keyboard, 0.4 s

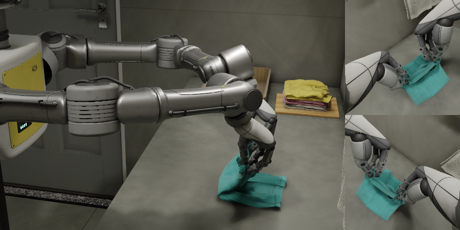R 195 617 1163, -17 97 19, 98 18 -3, 0, tips 17 42 135, 25 55 136, 7 58 136, -11 51 132. L 218 617 1272, -23 97 -10, -91 -18 38, 0, tips 17 -41 135, 27 -55 136, 7 -58 135, -11 -52 131. Base. Camera 726, 0 38 92, 100 0 0

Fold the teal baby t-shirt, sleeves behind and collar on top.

R> d18 f20 s4 q1 j2 L> d18 f19 s4 j2
